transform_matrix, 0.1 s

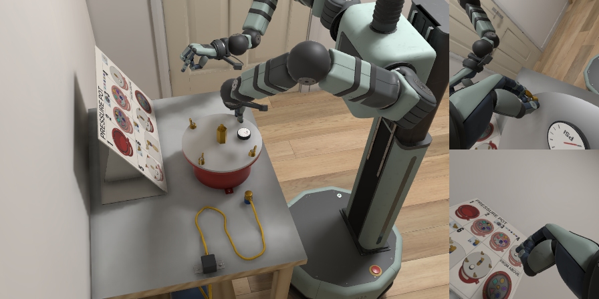R 551 -252 200, 77 30 -57, 59 4 81, 0, tips 18 37 68, 14 40 105, 5 36 63, -9 34 56. L 415 -75 132, 0 0 -100, 29 96 0, 14, tips 21 -26 105, 18 -56 106, 5 -50 104, -8 -35 51. Base. Camera 677 953 1101, -14 -67 -73, -98 21 0
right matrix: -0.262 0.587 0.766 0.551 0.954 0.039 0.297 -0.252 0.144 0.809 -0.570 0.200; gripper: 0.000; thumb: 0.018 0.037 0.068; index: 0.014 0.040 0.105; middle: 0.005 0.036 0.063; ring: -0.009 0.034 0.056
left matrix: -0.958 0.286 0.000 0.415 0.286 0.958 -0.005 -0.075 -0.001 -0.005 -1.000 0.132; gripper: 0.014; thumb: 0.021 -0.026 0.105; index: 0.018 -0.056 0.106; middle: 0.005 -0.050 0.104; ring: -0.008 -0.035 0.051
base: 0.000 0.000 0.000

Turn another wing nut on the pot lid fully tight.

right matrix: -0.263 0.586 0.766 0.551 0.954 0.040 0.296 -0.252 0.143 0.809 -0.570 0.201; index: 0.014 0.040 0.104
left matrix: -0.939 0.344 -0.010 0.409 0.344 0.939 -0.002 -0.073 0.009 -0.005 -1.000 0.130; gripper: 0.000; thumb: 0.014 -0.038 0.101; index: 0.019 -0.046 0.103; middle: 0.005 -0.047 0.103; ring: -0.008 -0.035 0.050
